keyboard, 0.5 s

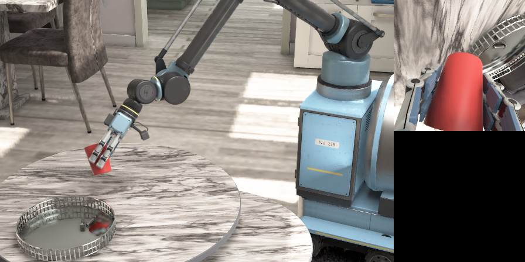R -311 873 1674, -52 71 -47, 10 -49 -86, 63. Camera 1459, 0 42 91, 100 1 0

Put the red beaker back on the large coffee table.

> d17 f21 w71 i15 q8 j11 x1
